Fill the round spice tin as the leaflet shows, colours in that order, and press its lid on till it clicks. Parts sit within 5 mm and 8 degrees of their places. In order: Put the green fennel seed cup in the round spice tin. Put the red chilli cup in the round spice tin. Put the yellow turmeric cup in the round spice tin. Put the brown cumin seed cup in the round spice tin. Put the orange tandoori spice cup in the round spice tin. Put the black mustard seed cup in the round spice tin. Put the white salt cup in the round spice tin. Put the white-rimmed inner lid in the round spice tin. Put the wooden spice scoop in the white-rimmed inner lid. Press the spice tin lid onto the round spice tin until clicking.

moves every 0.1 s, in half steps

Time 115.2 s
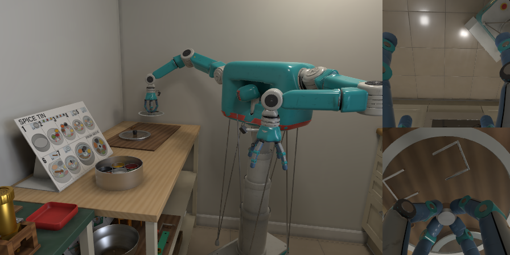C515 R432593698500600500523500403015t500485622i515500623m500513623r487500622e495505697 L567589469501600500438501579126t500573623i573500623m500427623r427500623e635530449

R510472499t500515492
R504490500
R502498502
hold
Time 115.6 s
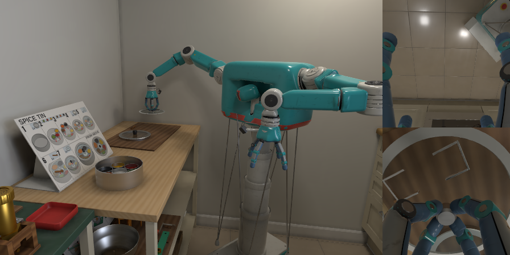C515 R433591698501600500523500403015t500485622i515500623m500513623r487500622e496500695 L567589469501600500438501579126t500573623i573500623m500427623r427500623e635530449

B501500501
B505500510
B514500526
R496498496 L500500498 B523501546
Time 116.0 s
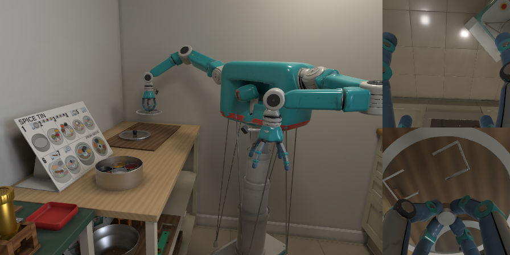C515 R427591691500600500526500403015t500485622i515500623m500513623r487500622e491500691 L568588466501600500436501576126t500573623i573500623m500427623r427500623e636530448

R493498490 B529501562
L502500496 B532502571
R502498500 B532503571
B528505558
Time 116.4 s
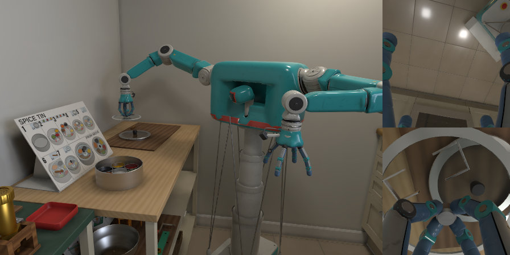C515 R398591647501600500545500411015t500485622i515500623m500513623r487500622e463501663 L582589455501600500422501562126t500573623i573500623m500427623r427500623e651529451

B521506537
R503496505 L502496502 B513508513
R503498513 L499494506
hold
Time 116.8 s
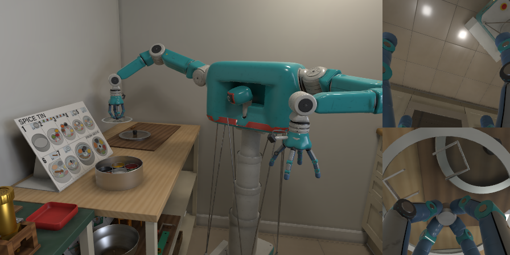C515 R391591635501600500549500413015t500485622i515500623m500513623r487500622e452501649 L584589452501600500419500558126t500573623i573500623m500427623r427500623e656529453

hold
Ri478499487m501478487r520499487
hold
hold
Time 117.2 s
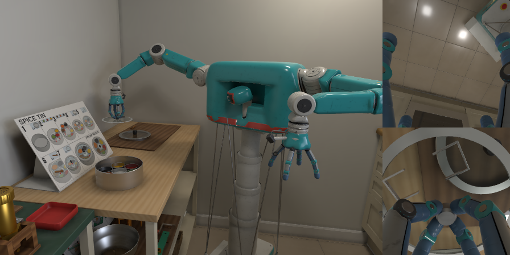C515 R391591635501600500549500413015t500485622i515500623m500513623r487500622e452501650 L583589451501600500419501558126t500573623i573500623m500427623r427500623e655530452

L503496505
hold
hold
B500500500
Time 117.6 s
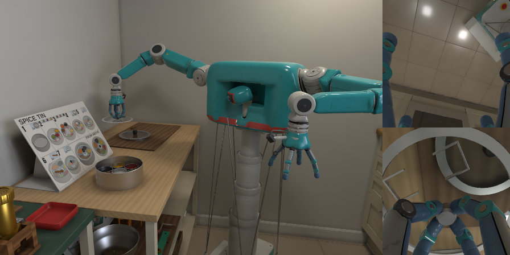C515 R391591635501600500549500413015t500485622i515500623m500513623r487500622e453501650 L583589452501600500419501558126t500573623i573500623m500427623r427500623e655530452

hold
hold
hold
hold
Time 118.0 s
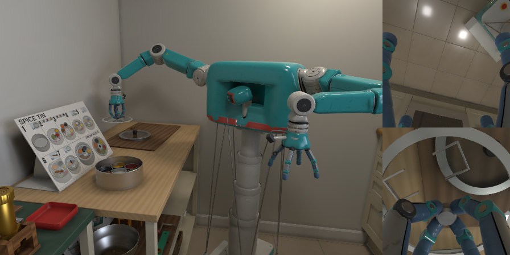C515 R391591635500600500549500413015t500485622i515500623m500513623r487500622e452501650 L583589451501600500419501559126t500573623i573500623m500427623r427500623e654530451

Ri478499487m501478487r520499488
R503498496500502500500i478499487m501478487r520499488e503502507
R514496480500506500500i478499487m501478487r520499488
R528496459500514500500i478499487m501478487r520499488
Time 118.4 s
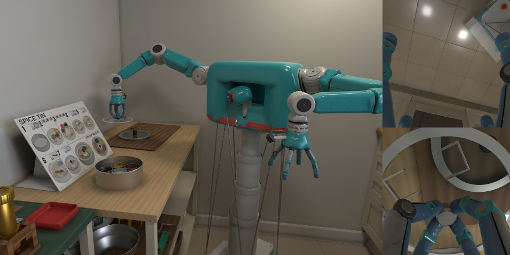C515 R393591632501600500546500411015t500485622i515500623m500513623r487500622e453500650 L583589452501600500419501559126t500573623i573500623m500427623r427500623e655529451

R542498439500522500500i478499487m501478487r520499488
R552498420500530500500i478499487m501478487r520499488 L502498500
R558496413500534500500i478499487m501478487r520499488
R558496413500536500500i478499487m501478487r520499488
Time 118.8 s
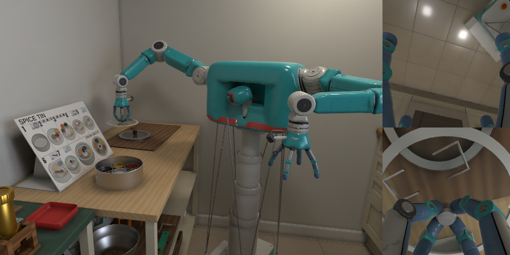C515 R405591615501600500525500403015t500485622i515500623m500513623r487500622e454496649 L583589452501600500419501559126t500573623i573500623m500427623r427500623e655529452

R555496415500538500500i478499487m501478487r520499488
R551498416500538500500i478499487m502479487r520499488
R549498418500538500500t500515491i478499487m502479487r520499488
R546498419500538502500i478499487m502479487r520499488
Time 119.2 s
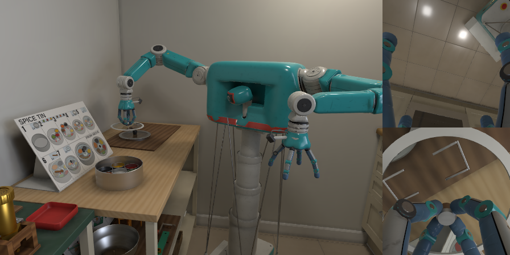C515 R415591596501600500497500400015t500485622i515500623m500513623r487500622e452502650 L583589452501600500419501559126t500573623i573500623m500427623r427500623e655529452

R544498421498538502500i478499487m502479487r520499488
R542498422498540500500i478499487m502478487r520499488
R540498422500540500500i478499487m502478487r520499488
R538498422500538500500i478499487m502478487r520499488
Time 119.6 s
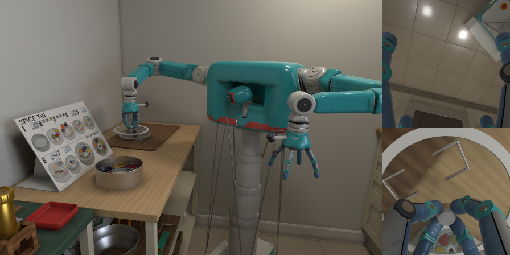C515 R424591579500600500469500405014t500485622i515500623m500513623r487500622e446518647 L583589452501600500419501559126t500573623i573500623m500427623r427500623e655529452

R536498421500538500500i478499487m502478487r520499488
R536498421500538500500i478499487m502478487r520499488
R534496421498538500500i478499487m502478487r520499488
R530496418498538502500i478499487m502478487r520499488e479546429
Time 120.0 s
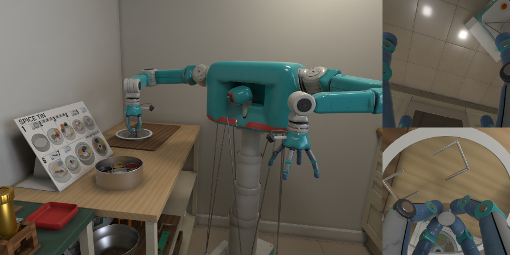C515 R431591562501600499444500417015t500485622i515500623m500513623r487500622e441533636 L583589452501600500419501559126t500573623i573500623m500427623r427500623e655529452

R527498416500538502500i478499487m502478487r520499488e481536421
R523498415500538500500i478499487m502478487r520499488
R515498411498538500500i478499487m502478487r520499488
R510498408498538500500i478499487m502478487r520499488
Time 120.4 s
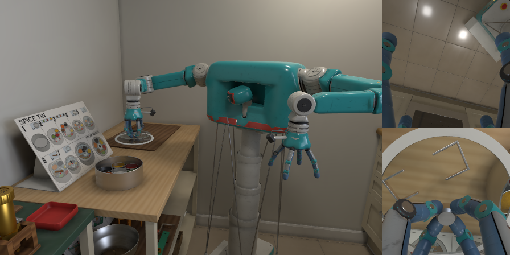C515 R435591542500600499423500437015t500485622i515500623m500513623r487500622e437541618 L583589452501600500419501559126t500573623i573500623m500427623r427500623e655529452

R500498406500538500500i478499487m502478487r520499488
R492498405500538502500i478499487m502478487r520499488
R487498400498536502500i478499487m502478487r520499488
R483498397498536500500i478499487m502478487r520499488
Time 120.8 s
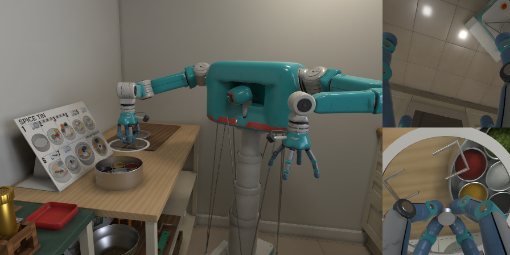C515 R433591520500600499408500460015t500485622i515500623m500513623r487500622e439545596 L584589452501600500419501559126t500573623i573500623m500427623r427500623e655529452

R483504397500534500500i478499487m502478487r520499488
R485510401500530502500i478499487m502478487r520499488
R487518420498518502500i478499487m502478487r520499488
R490522445498508502500i478499487m502478487r520499488
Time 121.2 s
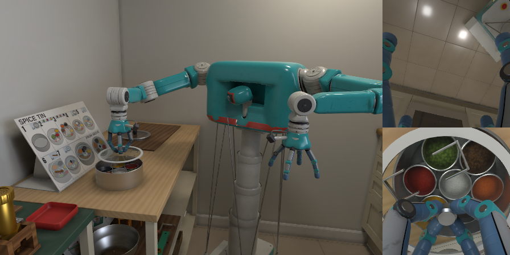C515 R430595501501600500403501478015t500485622i515500623m500513623r487500622e446545574 L584589451501600500419501558126t500573623i573500623m500427623r427500623e655529452

R495514475i478499487m502478487r520499488
Ri478499487m502478487r520499488
Ri478499487m502478487r520499488
Ri478499487m502478487r520499488
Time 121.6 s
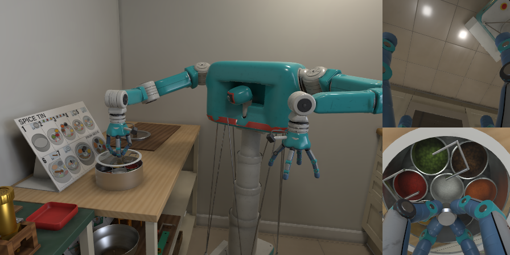C515 R430596499500600500402500478015t500485622i515500623m500513623r487500622e448545570 L584589452501600500419501558126t500573623i573500623m500427623r427500623e655529452

Ri478499487m502479487r520499488
Ri478499487m502479487r520499488
R500504502497502495500i478499487m502478487r520499488
R499516504492506490500i478499487m502478487r520499488
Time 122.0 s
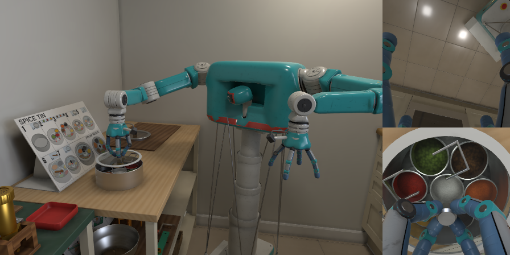C515 R430597499502600498402502479015t500485622i515500623m500513623r487500622e448546570 L584589452501600500419501558126t500573623i573500623m500427623r427500623e655529452

R499522506492506490500i478499487m503478487r520499488
R499520504495504493500i478499487m503479487r520499488
R500516502i478499487m503479487r520499488
R499514504498500500500i478499487m503479488r520499489
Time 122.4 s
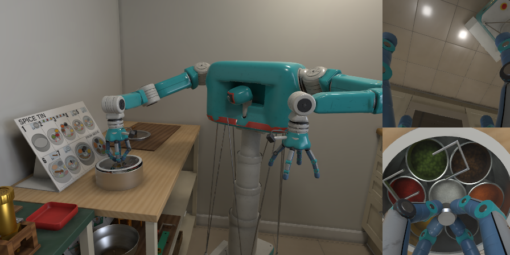C515 R429602499507600495402505482015t500485622i515500623m500513623r487500622e448549572 L584589452501600500419501558126t500573623i573500623m500427623r427500623e655529452

R499514504i478499487m503478488r520499489
R499514504i478499487m503478487r520499488
R502514502502500502500i478499487m503478487r520499488
R502516500503500505500i478499487m503478487r520499488
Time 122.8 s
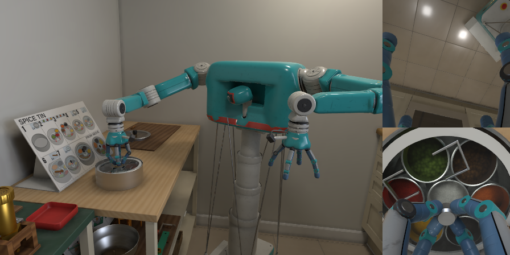C515 R429606500505600495402504482015t500485622i515500623m500513623r487500622e448550572 L584589452501600500419501558126t500573623i573500623m500427623r427500623e655529452

R504518499505500507500t501515492i478499487m503478487r520499488
R504518499505500507500t501515492i478499487m503478487r520499488
R502512498503500507500t501515492i478499487m503478487r520499488
Ri478499487m503478487r520499488
